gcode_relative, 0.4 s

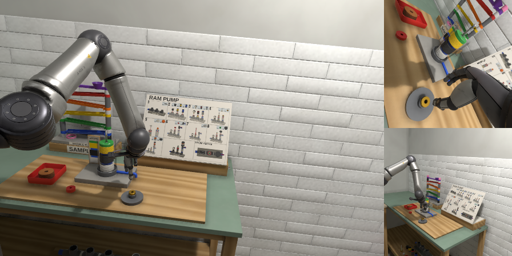R 302 -417 119, 0 0 -100, 100 -3 0, 42, tips 13 10 105, 20 65 105, 5 65 105, -8 34 55. Base. Camera -521 -266 611, 85 -40 -34, -40 -91 9

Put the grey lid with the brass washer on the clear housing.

G91 G1 X-11.2 Y-3.4 Z-31.4 A0.3 B0.0 C-2.4 S36.3
M100 (thumb) 0.1 3.8 0.0
M100 (index) 0.0 -0.2 0.1
M100 (middle) 0.0 -0.2 0.1
M100 (ring) 0.0 0.0 0.7
